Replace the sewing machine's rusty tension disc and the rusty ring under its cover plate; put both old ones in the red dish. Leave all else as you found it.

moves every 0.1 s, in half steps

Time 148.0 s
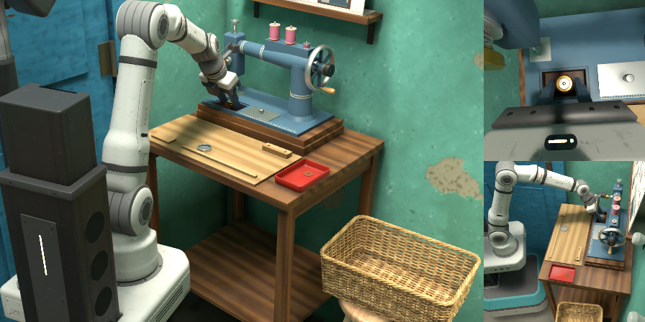C527 R496683695531587538577500436039e448594593

R515450464
R526476437
R539496417
R544508404
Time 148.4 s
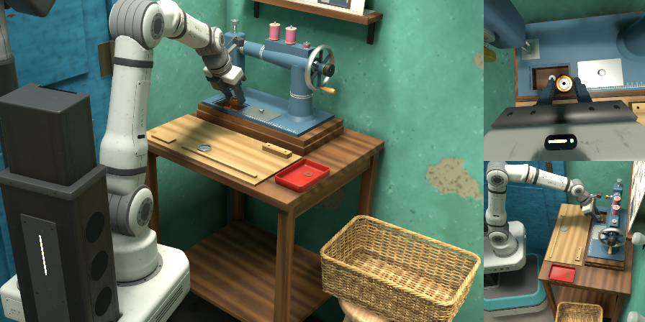C527 R501677684531587538577501436039e447591583

R546508398499502498500
R547508397
R548510394
R549510396500500500500
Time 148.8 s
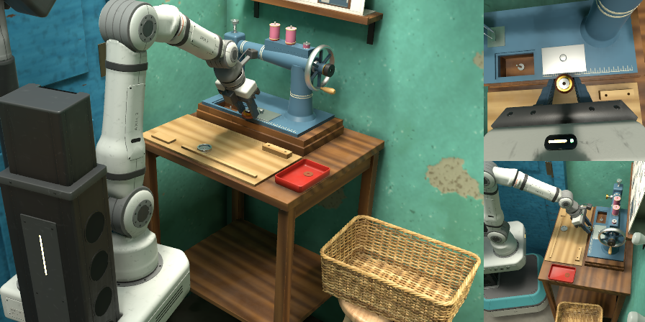C527 R510679664532587538576500435039e444589571

R547510397
R547510397
R546510395
R546508395
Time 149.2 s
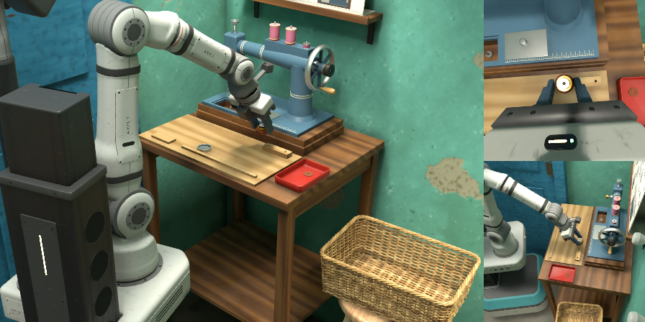C527 R519681643532587539577501436039e441588563

R547508397
R547510397
R547510397
R546510398
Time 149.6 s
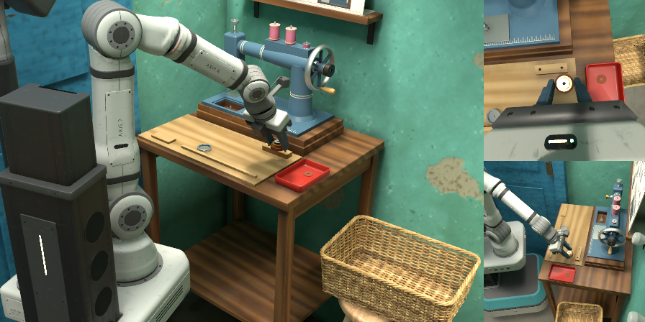C527 R528683622532587539577501436039e438588559

R544510404
R541508416
R533506433
R523504454499500498500
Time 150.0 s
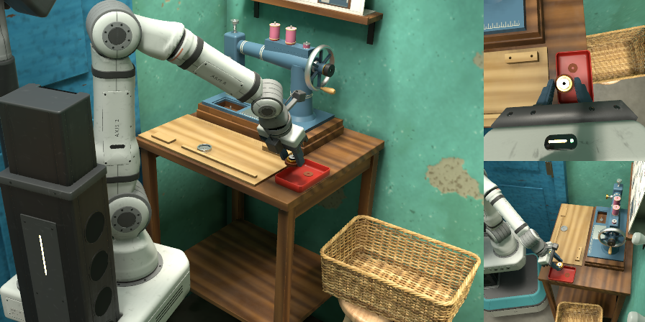C527 R536685605531587539577501436039e439588559

R515502471
R506502487
R502500496
hold
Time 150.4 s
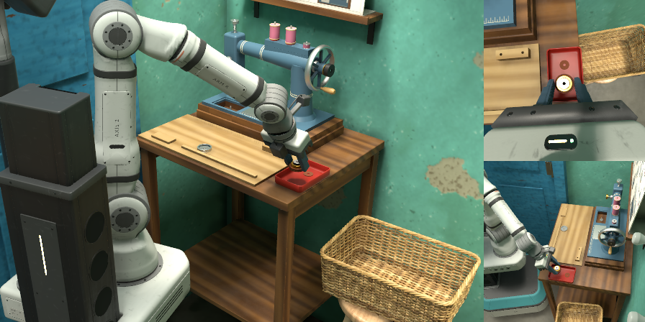C527 R538685601532586539577500436039e440588559

hold
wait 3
R500508500
R500520500
R500534500
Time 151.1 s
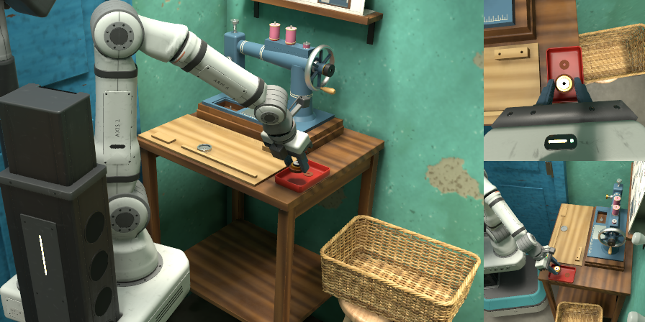C527 R538687602532586539577500436039e441588560

R500538500
R499534498
R499526498
R500518500
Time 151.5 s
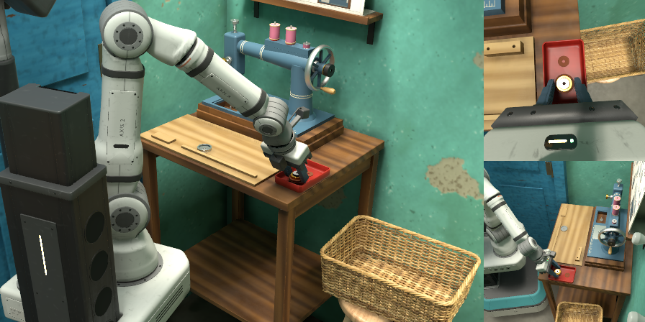C527 R538694601532586539577500436039e445588561

R500512500
hold
hold
R498504501498500501500
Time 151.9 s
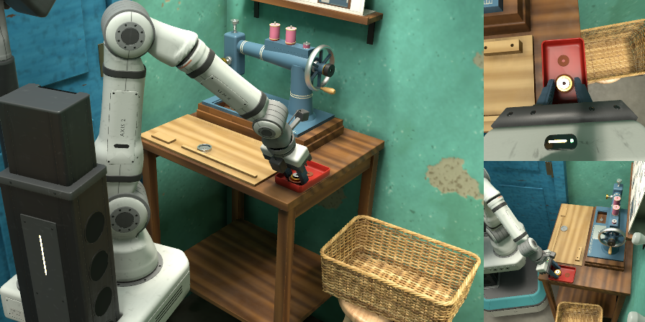C527 R538695602533586539577500436039e446588561

R498502501498500501510
R498502501498500501507
hold
R500500500
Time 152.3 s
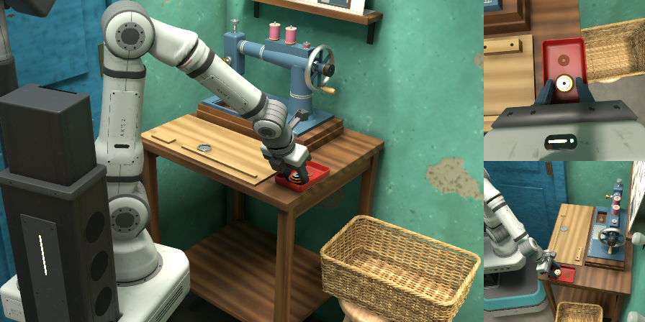C527 R537695602532587538577500436046e446588561

hold
hold
R500500500
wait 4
R500500500497500502500
R500500500493500507500
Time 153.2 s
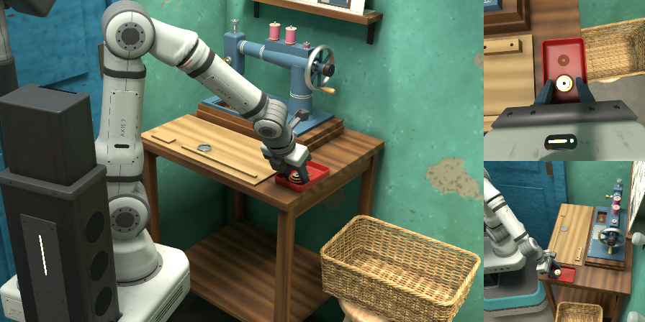C527 R537695602532587538577500436046e446588561

R498500501485500514500
R497500499479500519500
R499498498474500522500
R501498497472500523500
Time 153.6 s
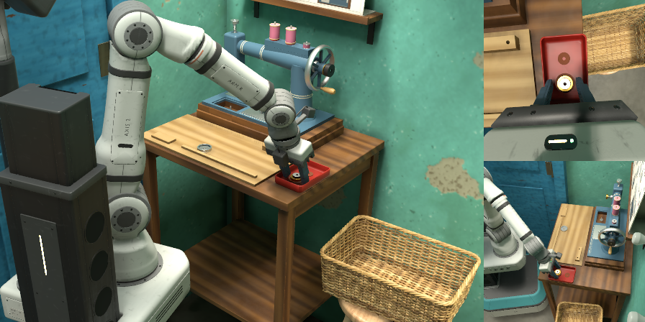C527 R537695601521594526577500436046e450589563

R501498497470500524500
R499498498472500523500
R499496498474500519500
R498498497479500516497
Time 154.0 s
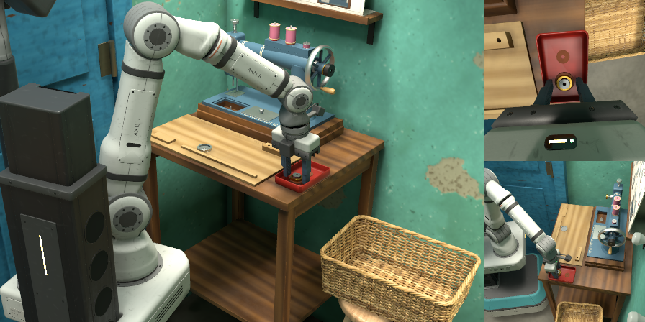C527 R537694601506600507576500435046e457590567

R499498498486500512500
R499498498493500507500
R500498500497500502497
R500500500498500501500
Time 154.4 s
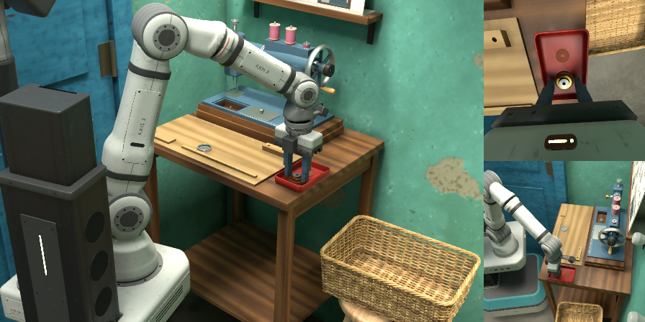C527 R537694600501600500576500435040e460591569

R500502500500500500497
R500500500
R498498501500500500497
hold
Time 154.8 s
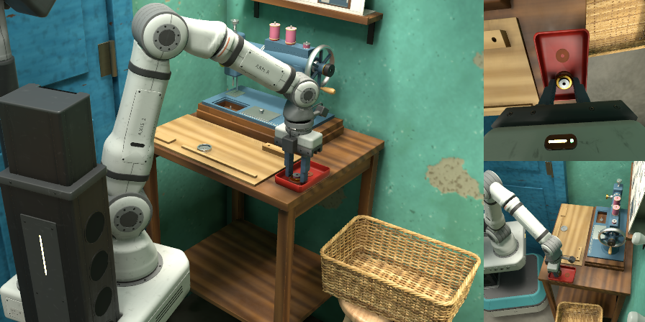C527 R537694601501600500576500435034e460591569

R500500500500500500497
hold
R500500500500500500497
R500500500
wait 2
R500504500
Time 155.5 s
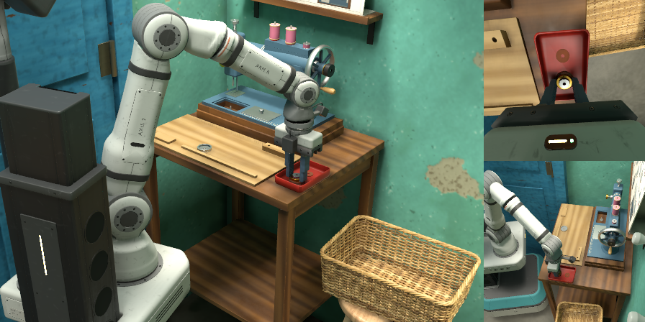C527 R537694601500600500576500435031e461591569

R500508500
R500510500
R500510500501500502496
R500510500500500500508
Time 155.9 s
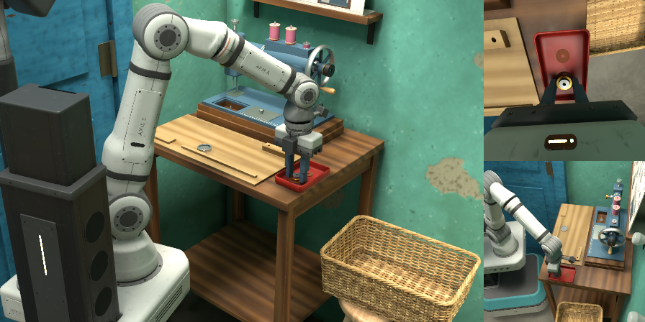C527 R537694601500600500576500435031e461591569

hold
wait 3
R500510500500500500490
hold
R500502500
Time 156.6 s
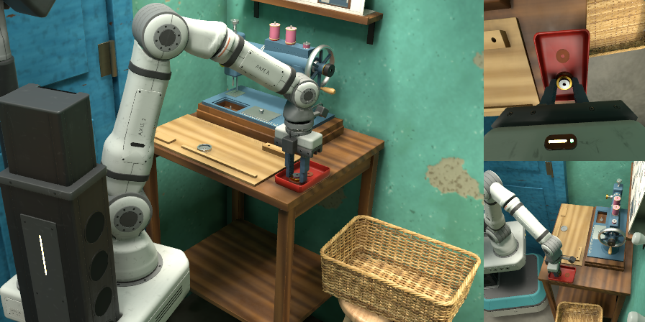C527 R537694601500600500576500435030e461591569

R500494500
R500488500
R500482500
R500488500
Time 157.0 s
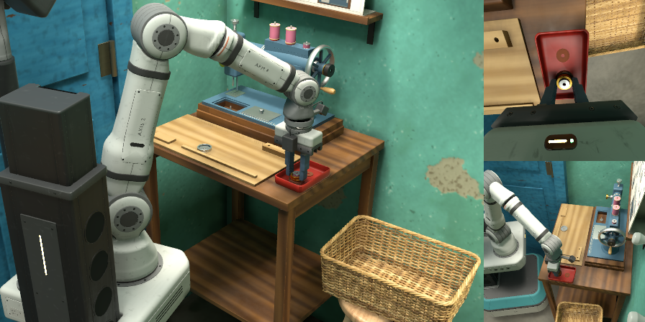C527 R537692601500600500576500435030e460591569

hold
hold
R500492500
R497484502
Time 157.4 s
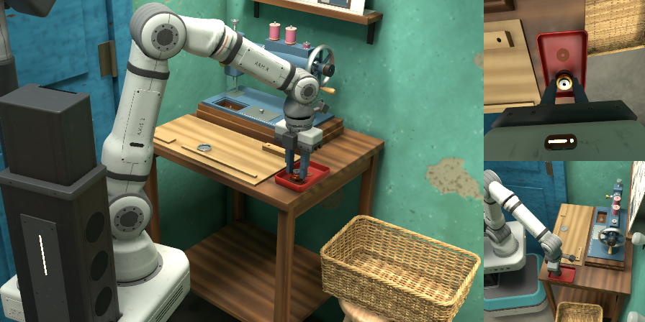C527 R537691601500600500576500435030e460591569

R484474513
R469470525
R445476543
R426488558
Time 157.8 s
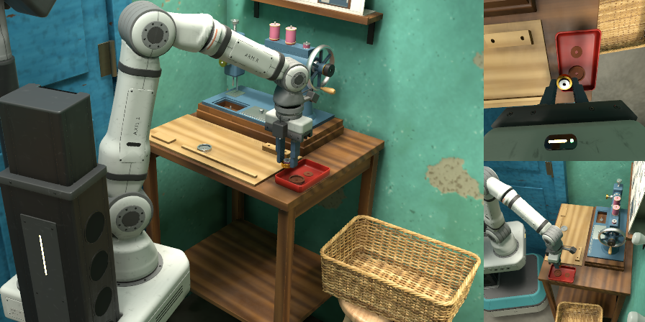C527 R531686605501600500576499435030e454590568

R412498570501500502500
R409502572
R407502573
R407500573
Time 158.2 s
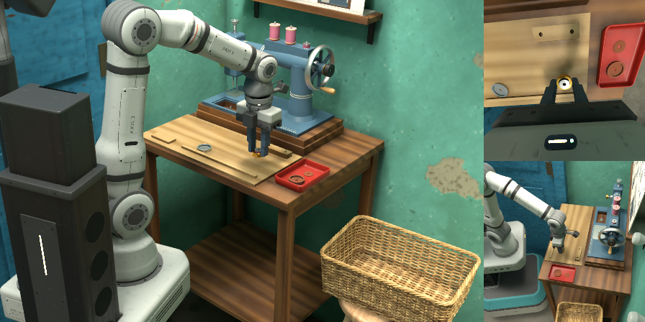C527 R512686622501600500576499435030e447589567

R407502573
R409502572
R409502572
R412502570
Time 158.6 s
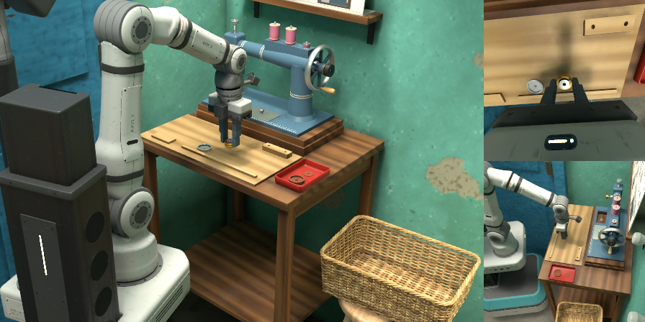C527 R496686634501600500576499435030e443588567

R424502562
R438502551
R458502535
R473500520
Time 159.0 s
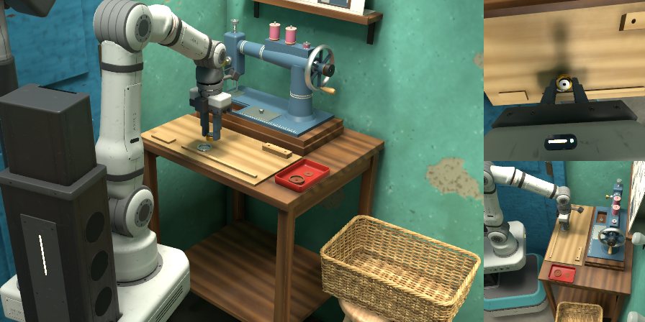C527 R482687645501600500576499435030e442588570

R488500510
hold
hold
hold
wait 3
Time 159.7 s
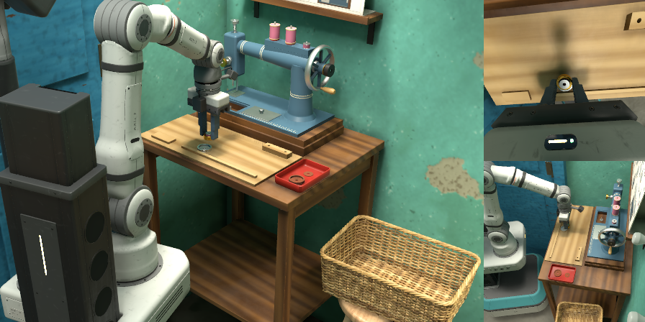C527 R481687646500600500576500435030e442589571

R493506490
R486512483
R484518479
R487522484
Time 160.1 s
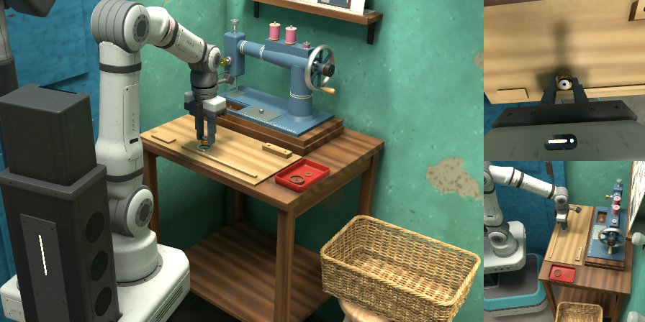C527 R479690643501600500576500435030e441588569

R492524491498500501500
R496518498
R499514498
R501510497
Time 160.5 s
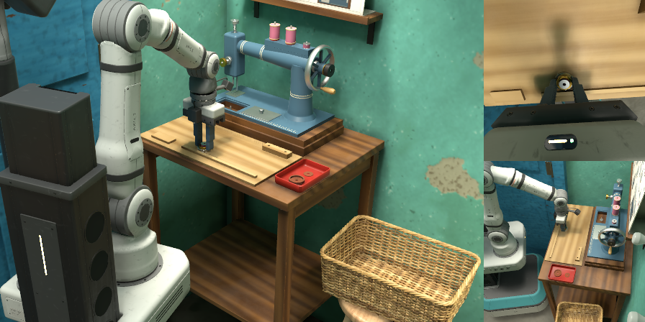C527 R478693642500600500576500435030e442588570

R502506499
hold
R500506500
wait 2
R500502500
R500500500501500502518
R500498500
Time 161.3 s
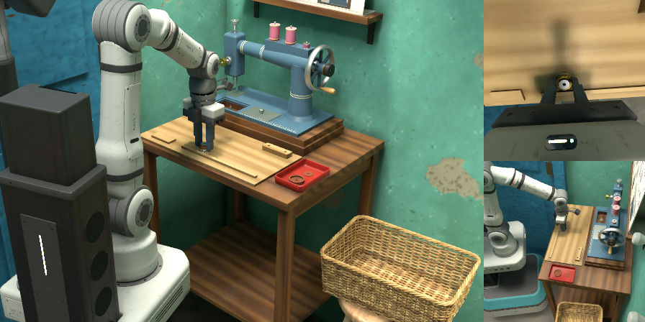C527 R478693642500600500576500435031e442588570

hold
hold
hold
hold
R500500500502500496500
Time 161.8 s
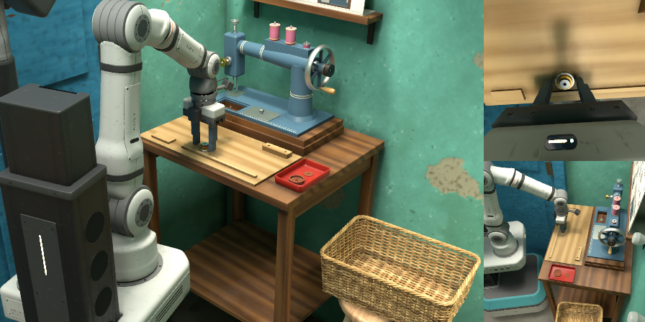C527 R478693642499600500576500435048e442588570

R501500502507500493500
R501500502514500488500
R503502501521500484500
R503502501525500479500
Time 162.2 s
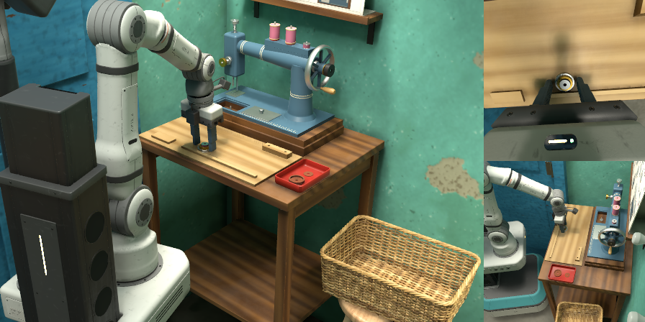C527 R479693643507599508576500435048e439588565

R503502501528500477500
R503500501528500477500
R503500501528500477500
R501500502525500479500
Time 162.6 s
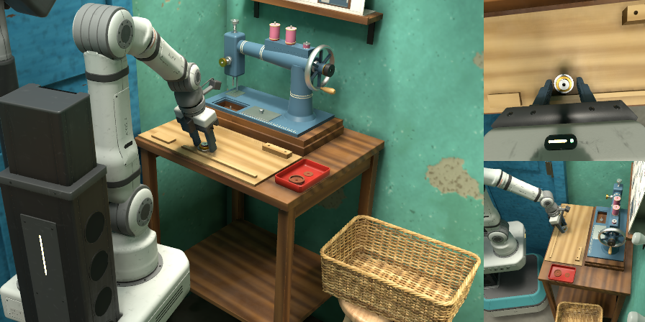C527 R479693643523594527576500435048e435588555

R501500502522500483500
R501500502516500487500
R500502500511500491500
R498506501
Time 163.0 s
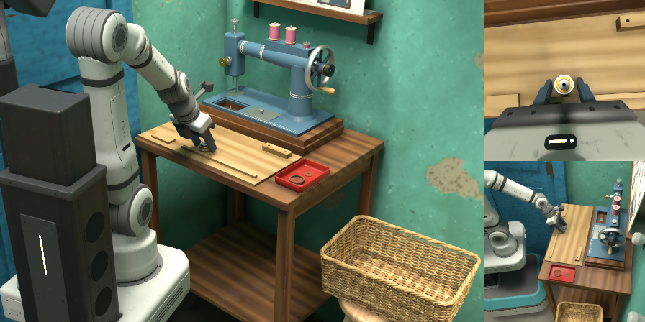C527 R479694643532587537576500436048e433588550

R500506500
R500506500500500500500
hold
hold
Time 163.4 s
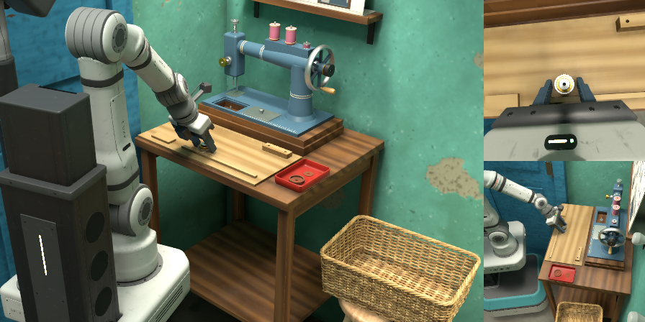C527 R479694643533586538577500436048e433588550

R500502500
R500498500499500503460
R500498500501500502460
R502498499500500500460
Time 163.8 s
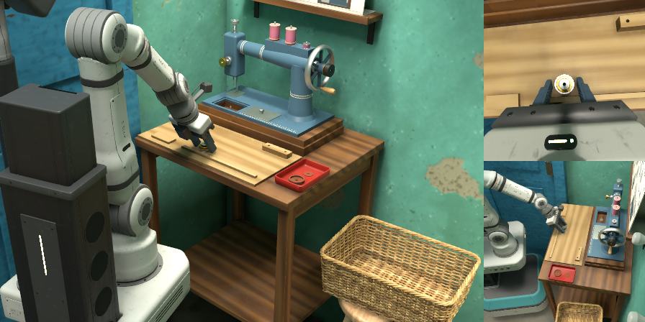C527 R479693643532587538577500436046e433588550

R500500500500500500460
R501500502500500500490
R500500500500500500490
R500500500500500500490
hold
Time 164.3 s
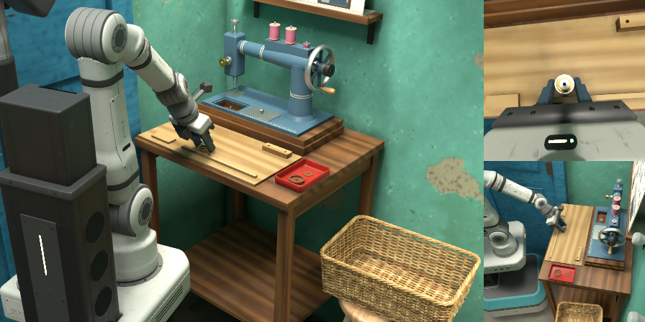C527 R479694643532586539576500436039e433588550

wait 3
R500484500
R501466502
R503438508
R507422517
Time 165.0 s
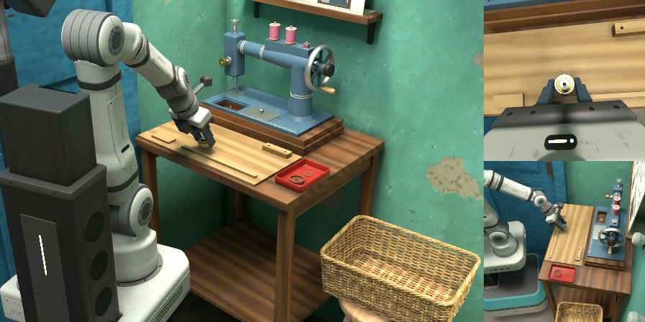C527 R479688644532587538577500436039e432588547

R514428543
R521450572
R530478600
R534492610
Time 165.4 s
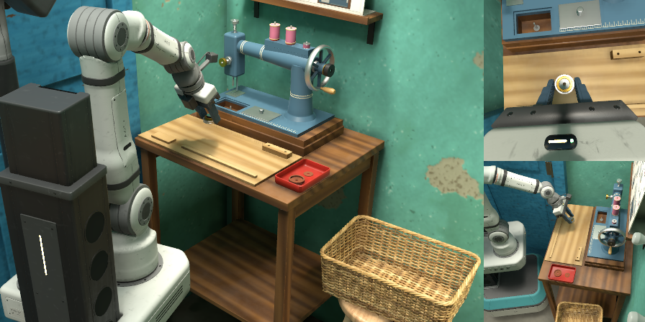C527 R483677656532587538576500435039e435588554

R537498615
R537500615
R537500615
R535502611
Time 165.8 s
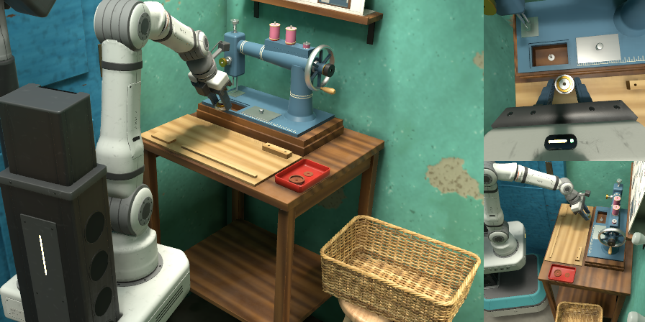C527 R491677679532587538576500435039e442589576

R530506597
R524514577
R514524546
R506530520
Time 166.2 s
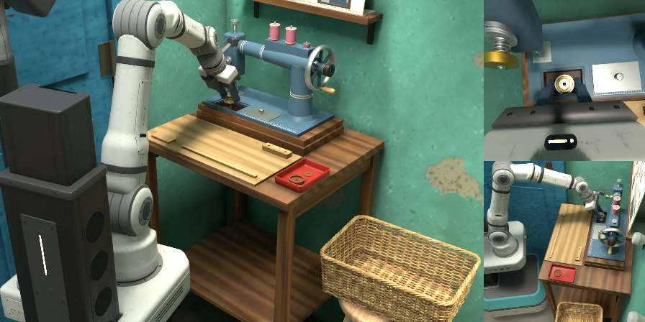C527 R496680695532587538576500435039e447594591

R501524504
R500518500
R499512498
R499508498
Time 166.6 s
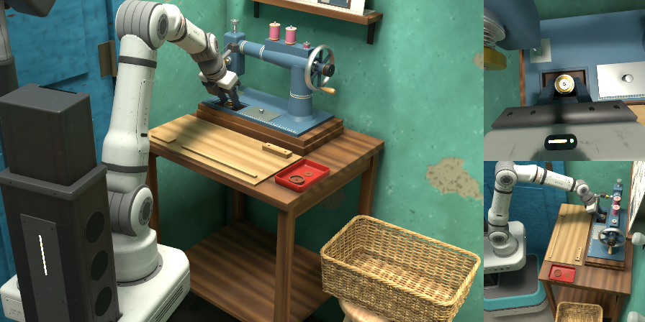C527 R496684696532586539577500436039e448595593

R501506497
R501504497
hold
hold
R501504497
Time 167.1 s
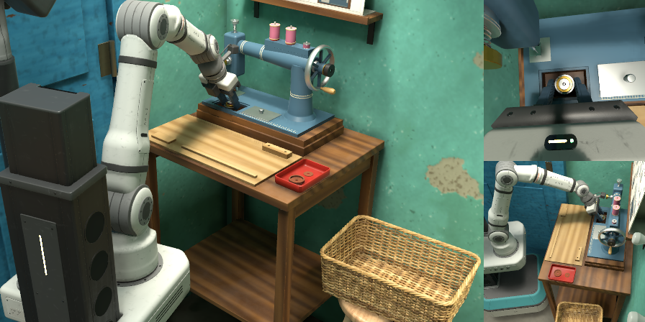C527 R496685696532586539576500436039e448595593

R501510497
R501514497
R501514497
R501512497
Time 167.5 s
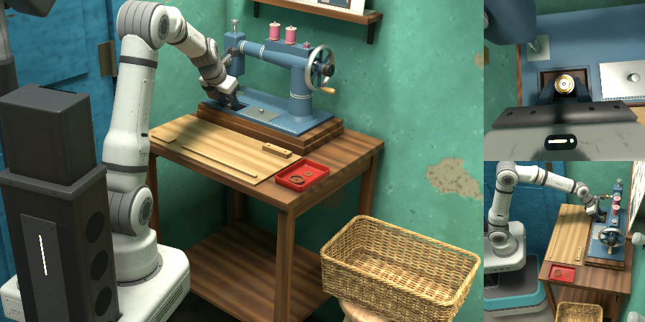C527 R496687696532586539577500436039e449595594

R501510497
hold
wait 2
R501500497498500501510
R501500497498500501509
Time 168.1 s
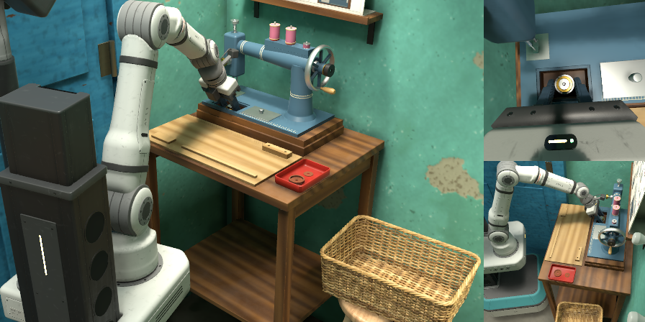C527 R496688696532586539577500436039e449595594

hold
hold
hold
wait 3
R500492500
